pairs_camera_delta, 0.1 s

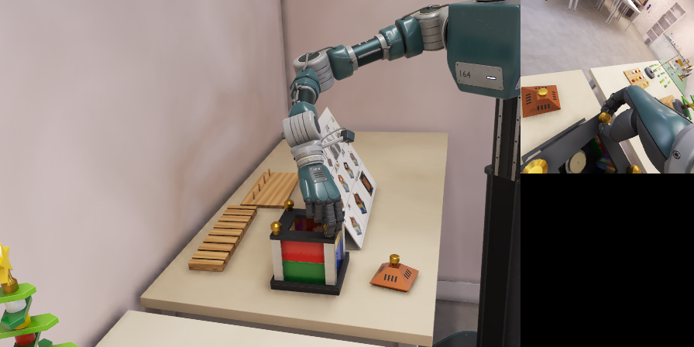R 149 116 1192, 8 93 37, 25 34 -91, 17, tips 14 31 124, 24 63 125, 6 63 125, -10 41 57, -21 41 52. Base. Camera 714, -9 -93 -36

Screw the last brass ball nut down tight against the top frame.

position x=+0 y=-1 z=+0 rotation rx=+1.4 ry=+16.1 rz=+6.1 grip=-15 thumb thumb_x=+3 thumb_y=+22 thumb_z=-8 index index_x=-2 index_y=-10 index_z=-4 middle middle_x=+0 middle_y=-9 middle_z=-4 ring ring_x=-1 ring_y=+1 ring_z=-1 little little_x=+0 little_y=+0 little_z=+0 | base forward=+0 left=+0 turn_left=+0.0
